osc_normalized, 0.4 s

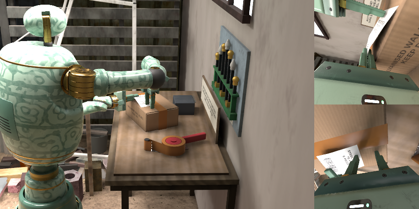R 562 -95 935, 0 1 -100, -30 -95 -1, 47. L 578 27 938, 98 -21 0, 0 -1 -100, 0. Base. Camera -723 -1416 1693, 66 65 -38, 71 -71 2

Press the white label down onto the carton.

[-0.004, 0.001, -0.043, 0.000, 0.000, 0.000, 0.15, 0.000, -0.003, 0.002, 0.000, 0.000, 0.000, 0.74, 0.000, 0.000, 0.000]
